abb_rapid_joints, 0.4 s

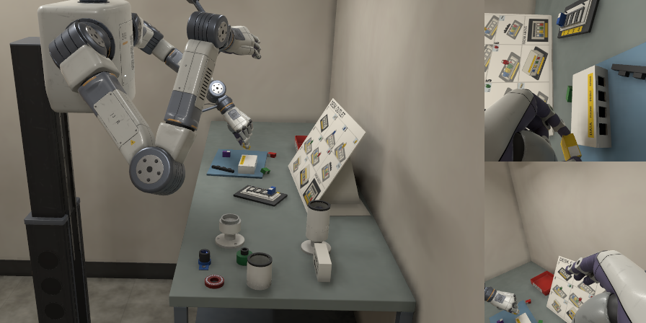R joints 38 29 -6 133 -96 82 -135, 406 -67 492, -20 75 -63, 84 46 28, 96, tips 15 -12 123, 21 106 124, 4 106 125, -13 107 122, -28 104 102. L joints -5 81 -32 96 116 -18 -91, 448 458 80, 35 20 -91, -50 86 0, 13, tips 15 -28 124, 15 -67 125, 7 -45 63, -10 -42 56, -22 -42 51. Torso joints 918. Base. Camera 447 -1429 700, 0 94 -34, 100 1 2
T_ROB_R: MoveAbsJ [37.5,29.2,-5.9,132.5,-96.1,81.9,-134.7], vmax, fine, tool0;
T_ROB_R: g_MoveTo 96.0;
T_ROB_R: Set_thumb [14.9,-12.0,123.1];
T_ROB_R: Set_index [21.1,105.6,124.2];
T_ROB_R: Set_middle [3.9,106.3,125.3];
T_ROB_R: Set_ring [-12.6,106.7,121.6];
T_ROB_R: Set_little [-28.1,104.4,102.2];
T_ROB_L: MoveAbsJ [-5.1,80.6,-31.7,96.4,116.5,-17.9,-90.6], vmax, fine, tool0;
T_ROB_L: g_MoveTo 13.0;
T_ROB_L: Set_thumb [15.1,-27.7,123.9];
T_ROB_L: Set_index [14.8,-66.7,124.8];
T_ROB_L: Set_middle [6.7,-44.7,62.9];
T_ROB_L: Set_ring [-10.4,-42.4,56.0];
T_ROB_L: Set_little [-22.0,-42.0,50.7];
Set_torso [917.6];
Set_base [0.0,0.0,0.0];

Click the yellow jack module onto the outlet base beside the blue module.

T_ROB_L: MoveAbsJ [7.6,81.5,-41.9,102.8,77.0,-20.0,-28.5], vmax, fine, tool0;
T_ROB_L: g_MoveTo 0.0;
T_ROB_L: Set_thumb [17.1,-49.3,116.9];
T_ROB_L: Set_index [18.0,-46.3,118.1];
T_ROB_L: Set_middle [6.7,-44.8,62.8];
T_ROB_L: Set_ring [-10.6,-42.6,55.9];
T_ROB_L: Set_little [-21.6,-42.1,50.5];
Set_base [0.0,0.1,0.0];
